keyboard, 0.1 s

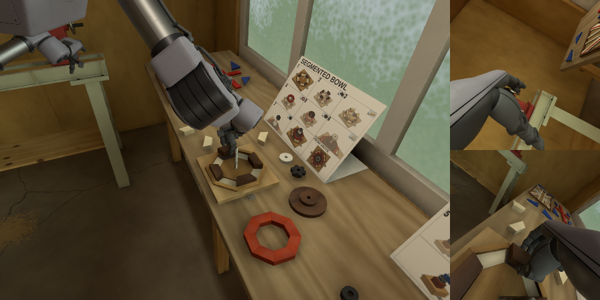R 7 621 755, 0 100 0, -38 0 93, 24, tips 14 27 124, 22 66 125, 5 66 125, -12 43 55, -28 39 51. L -637 458 1154, -36 77 52, -19 48 -86, 96, tips 15 12 123, 26 -105 124, 5 -106 125, -16 -106 122, -40 -102 103. Base. Camera 1461, 0 64 77, 100 1 0

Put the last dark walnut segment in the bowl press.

R> x15 thumb 1 -1 0 little 0 1 0
